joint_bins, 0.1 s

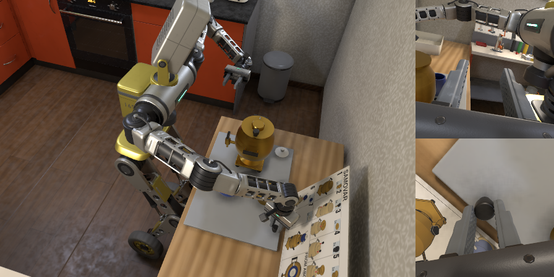R joints 92 21 -119 50 -69 70 -40, 589 -210 49, 0 0 -100, -91 41 0, 23. L joints 68 109 -95 127 5 74 -118, 230 231 277, 1 -99 12, -100 -1 0, 40. Torso joints 357. Base. Camera 550 -925 1202, -23 65 -73, 93 38 5

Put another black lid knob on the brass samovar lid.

137 131 130 135 128 135 126 0 128 128 128 128 128 128 128 92 128 128 128 128
